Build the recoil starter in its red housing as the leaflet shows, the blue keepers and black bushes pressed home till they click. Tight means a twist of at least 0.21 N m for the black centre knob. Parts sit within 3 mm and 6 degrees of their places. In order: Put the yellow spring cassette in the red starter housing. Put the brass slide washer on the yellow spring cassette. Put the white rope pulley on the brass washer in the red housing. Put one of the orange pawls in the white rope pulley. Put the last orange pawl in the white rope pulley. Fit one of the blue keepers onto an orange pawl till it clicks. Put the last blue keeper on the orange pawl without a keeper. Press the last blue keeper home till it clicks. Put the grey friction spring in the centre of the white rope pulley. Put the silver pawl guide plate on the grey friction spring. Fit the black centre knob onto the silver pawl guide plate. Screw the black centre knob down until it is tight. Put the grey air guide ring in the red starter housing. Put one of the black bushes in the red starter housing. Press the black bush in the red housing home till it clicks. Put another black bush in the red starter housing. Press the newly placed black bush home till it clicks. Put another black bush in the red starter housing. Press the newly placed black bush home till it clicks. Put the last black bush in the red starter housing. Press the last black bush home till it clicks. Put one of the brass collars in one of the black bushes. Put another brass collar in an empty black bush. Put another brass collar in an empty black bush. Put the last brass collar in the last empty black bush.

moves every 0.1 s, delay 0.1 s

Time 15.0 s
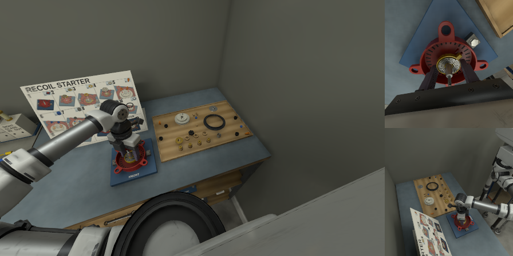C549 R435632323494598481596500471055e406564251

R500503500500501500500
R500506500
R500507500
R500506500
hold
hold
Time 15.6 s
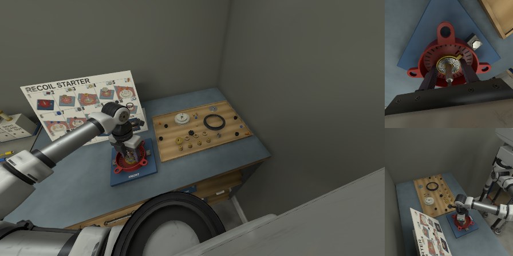C549 R435634323494598481595500470055e406565251

R500502500500500501510
R500502500500500501507
hold
hold
R500500500500500500500
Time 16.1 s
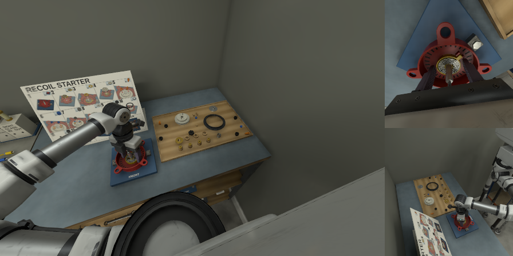C549 R436635323494598481595500470063e406565251

hold
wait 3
R500494500
R500487500
R500480500501500500500
R500477500502500499500e501494494
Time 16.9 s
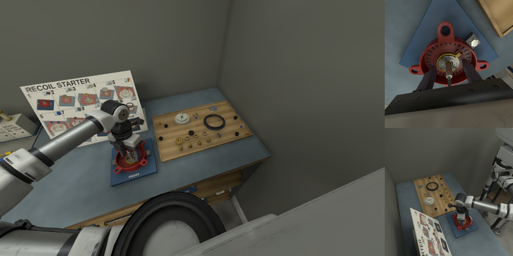C549 R435631323494598481595500470062e406563251

R500475501503500499500
R500475501503500499500
R501474501503500499500
R503475502503498499490
R512481506503492499500
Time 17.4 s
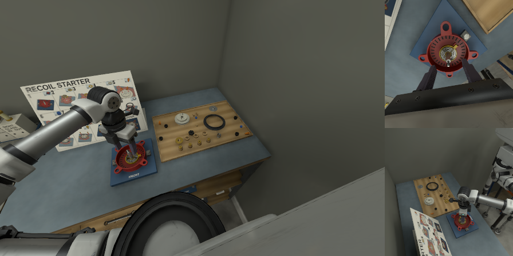C549 R436617324496599487596500470062e407559247

R523488512503485499500
R535496518503477499500
R541503521503470499500
R541508521503467500500
R539510520503466500500
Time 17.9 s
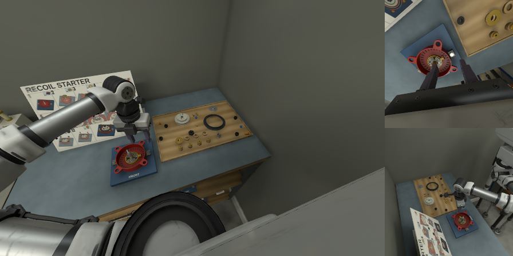C549 R452614332500600492599500510052e408554256

R537509519503465500500
R536509519503465501500
R536511519503466501500
R536514518503466501500e512495535
R534517518503468502500e513498536
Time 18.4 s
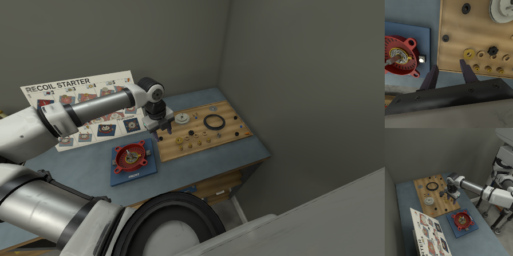C549 R472620342501600497573501568052e412549274

R531519516502472502500
R523521512501479501500
R514520508501486500500
R507515503501491500500
R503510501500495500500
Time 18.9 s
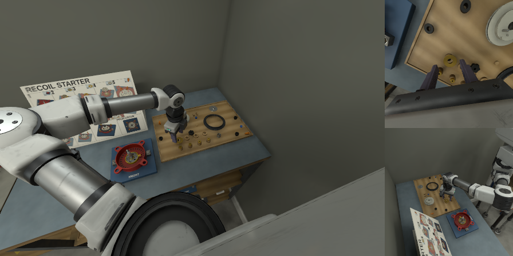C549 R485630349499600500539500592052e419549290

R501505500
hold
R499500500
hold
hold
hold
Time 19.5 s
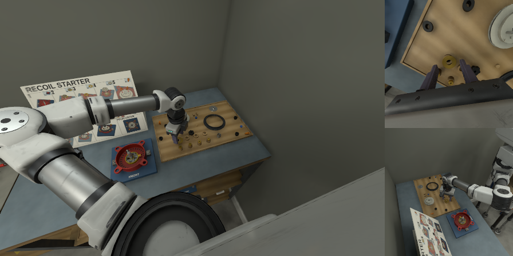C549 R485632349499600500537501593052e419550292

hold
R500507500
R501513500
R501513500
R501509500
R500505500
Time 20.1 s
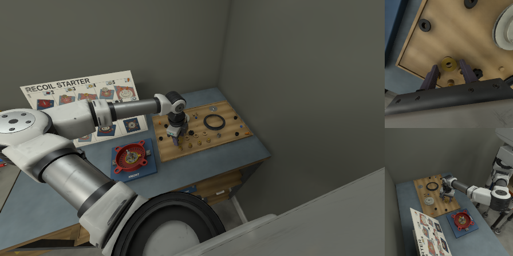C549 R485637349499600500537501593052e419552293

hold
hold
R500500500501500500473
hold
R500500500500500500500
hold
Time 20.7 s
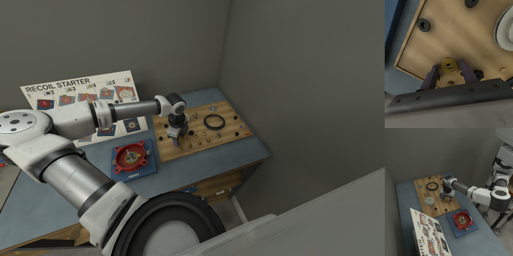C549 R485637349499600501537500593047e419553293

hold
hold
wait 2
R500494500
R499486499
R493476496
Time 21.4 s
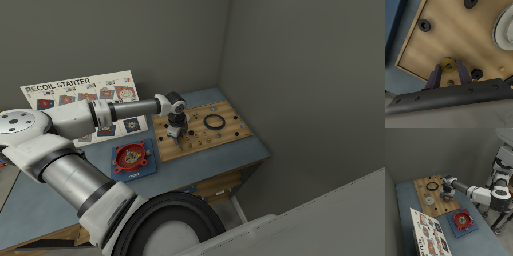C549 R485636349499600500537500593037e419552293

R484468492500499500500
R472468486
R463473481499499500500
R458479479499499500500e482505452
R455484477500499500500e482517451
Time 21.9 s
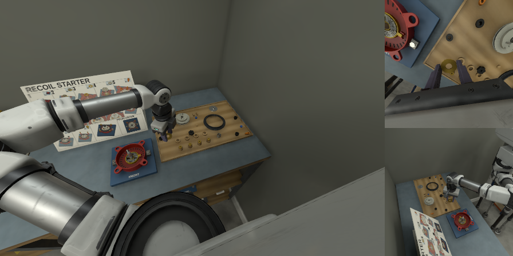C549 R472620342499600500536500593037e415545277

R453487477500498500500e487512450
R454487477e494503452
R455489477499499501500e497501454
R456492478
R462498481500499500500
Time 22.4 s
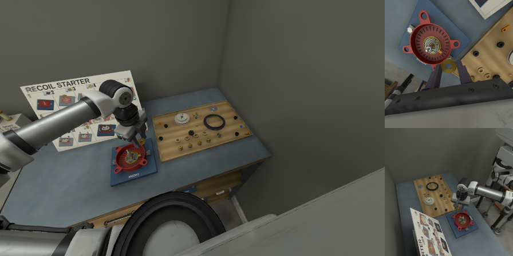C549 R447613330499600500534500594037e409549250

R469504484500499500500
R481513490
R492519496
R498517500
R500511501
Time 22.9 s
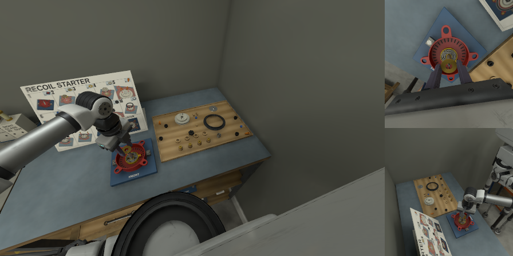C549 R435619324500600500533500594037e409553238

R500505500
hold
hold
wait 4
R501502500
R501504500
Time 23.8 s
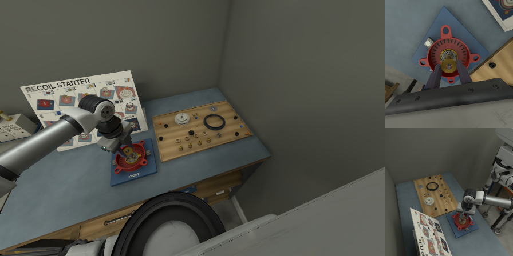C549 R435621324499600500533500594037e408554238

R500506500
R500507500
R500511500
R500515500
R500518500
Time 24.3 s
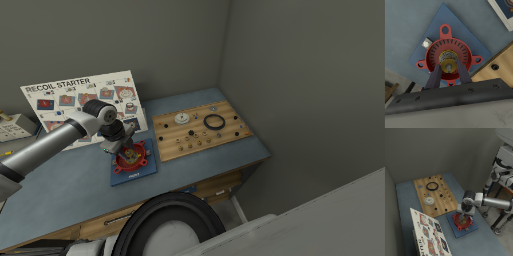C549 R436625324499600500533500594037e408556239

R500518500
R500515500
R500511500
R500506500
hold
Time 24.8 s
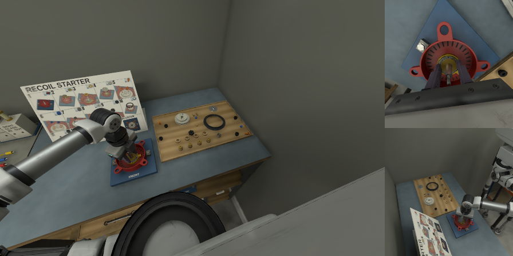C549 R436633324499600500533500594037e407560240

hold
R500503500500500500510
R500503500500500500507
hold
hold
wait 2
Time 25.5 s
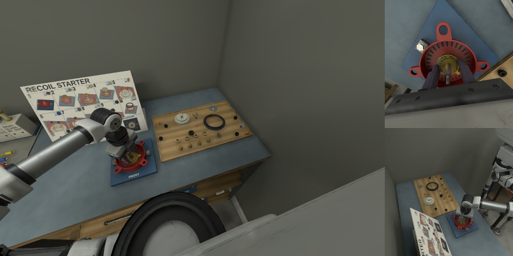C549 R436633324499600500533501594044e407560240

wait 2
R500497500
R500490500
R500481500
R500476500
R500474500e502491497
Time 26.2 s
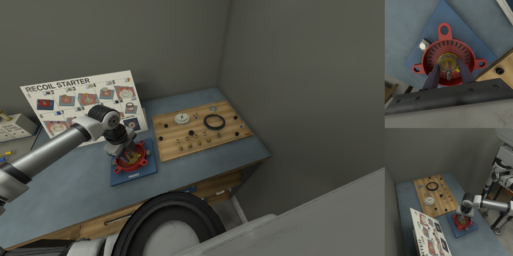C549 R436628324499600500533501594044e407557239

R500474500500500500528
R501475501
R504476504
R512482515
R522489527
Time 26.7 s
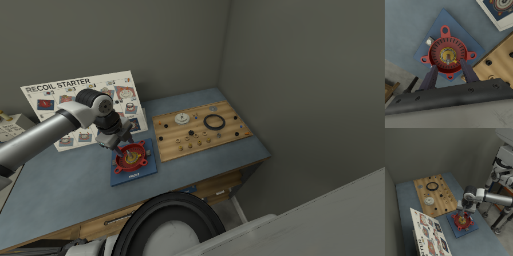C549 R436615325499600500533500594062e409552239

R529497536
R532503539500501500500
R533507540
R533508541501501500500
R533508541
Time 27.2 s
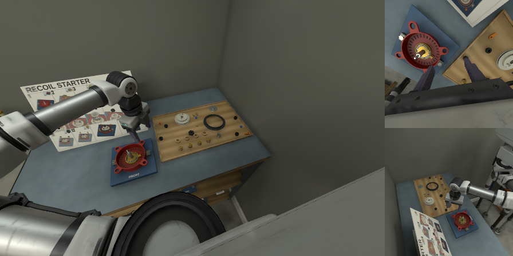C549 R451613343499600499534501594072e410549264

R533508540500501499500
R533508540e516510549
R533508540501501500500
R533509540
R532508540501501500500
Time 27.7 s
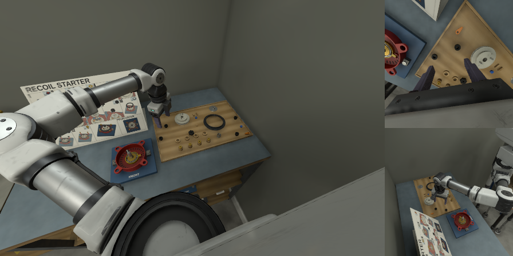C549 R470618365499600499535501594072e419552291

R530509537
R526511532
R520512525
R515512519501501500500
R509511511
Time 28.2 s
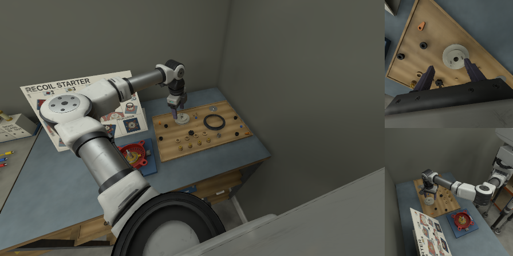C549 R485623383499600500536501593072e432556311

R503509505
R500504502
hold
hold
hold
R500500500
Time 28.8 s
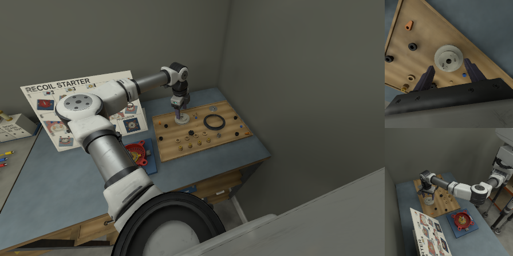C549 R487627387499600500537500593072e434558314

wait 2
R500507500
R501513499
R501516499
R500515500
R500512500
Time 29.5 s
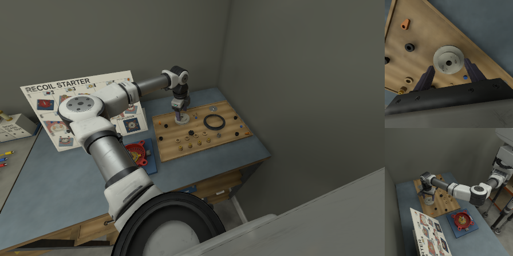C549 R487632386499600500537500593072e434560314

R500509500
R500505500
hold
hold
R500500500500500500473
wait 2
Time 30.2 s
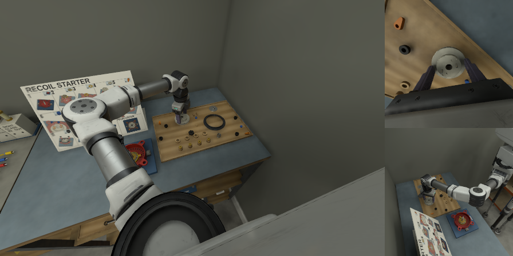C549 R487636387499600500537500593072e434562315

hold
hold
hold
hold
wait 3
R500494500
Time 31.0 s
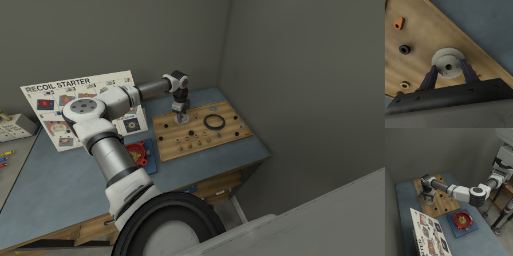C549 R487636387499600500537500593055e434562315

R499487499
R495479494500503500500
R489474486500506500500
R480474475500511500500
R472478466499515500500
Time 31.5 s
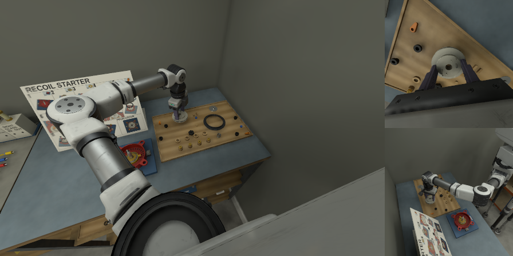C549 R484626382499600501543500590055e432558311

R468483461499518500500
R467486460499520500500e472496456
R467487459499521501500e474498454
R466488459499522501500
R466488459500523500500
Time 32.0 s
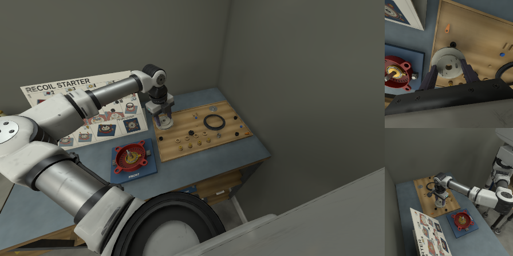C549 R466617361499600501572500569055e417553289

R467487459500523500500
R467487459499523500500
R467488459499522501500
R467490460499520500500
R467492461499517500500
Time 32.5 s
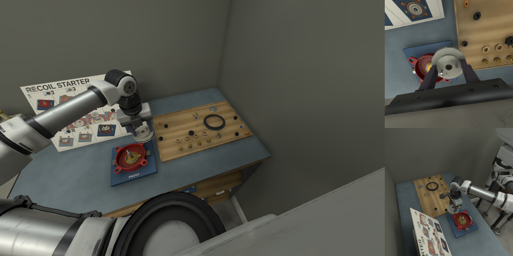C549 R448611339499600501594500533055e408553260

R471497465499514500500
R476503471500510500500
R485512482500506501500
R493519492499503501500e498514490
R498517498499502500500
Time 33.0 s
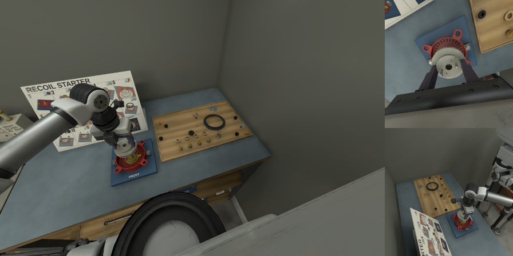C549 R436613324500600501599500514055e407558238

R500511500
hold
R500501500
hold
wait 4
R500502500
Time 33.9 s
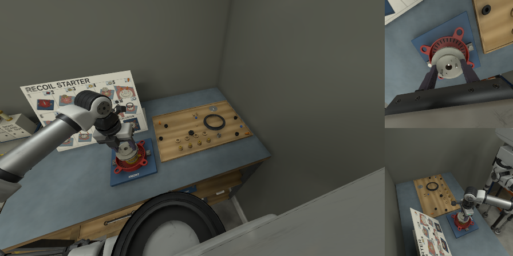C549 R436617324500600501599500512055e407561238

R500504500
R500505500
R500506500
R500510500
R500514500
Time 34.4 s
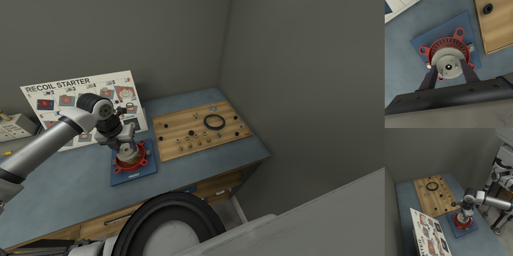C549 R436619324500600501599500512055e407562238

R500517500
R500518500
R500514500
R500510500
R500505500
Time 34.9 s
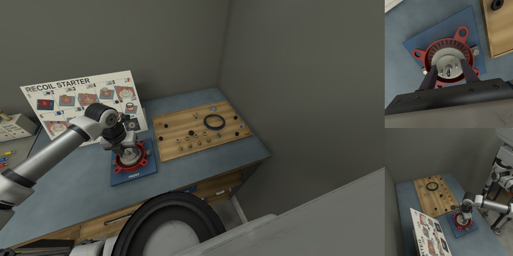C549 R436628324500600501599500512055e406566238

R500502500
hold
hold
R500501500500500500510
R500501500500500500509
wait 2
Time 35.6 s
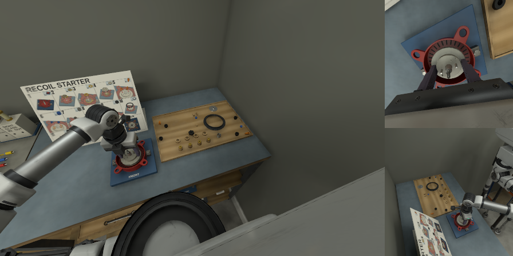C549 R436629324500600501599500512065e406567238

hold
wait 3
R500494500
R500487500
R500480499
R500476500
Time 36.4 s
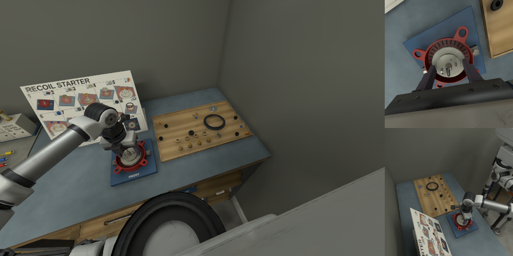C549 R436626324500600501599500512064e406565238

R500475500
R501476503500502500475
R504481513500507500500
R509489525500513500500
R514499537500522500500
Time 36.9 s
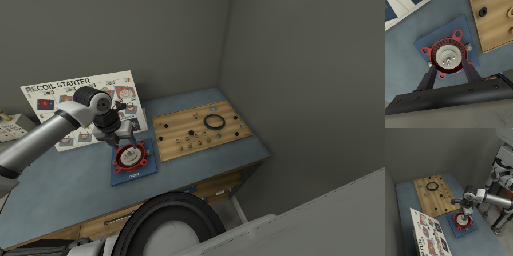C549 R436614326500600501600500508054e407559241

R516507544500529500500
R517511545500532500500
R516513543500534501500
R515513542501535501500
R515513542501534500500
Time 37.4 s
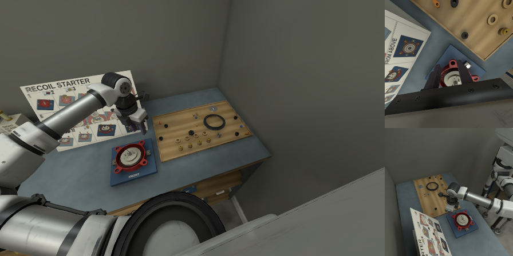C549 R445617348500600500590500456039e408562266

R516515542500534500500
R515516542501534501500
R514517540501530500500
R513518536501525500500
R510519527501518500500
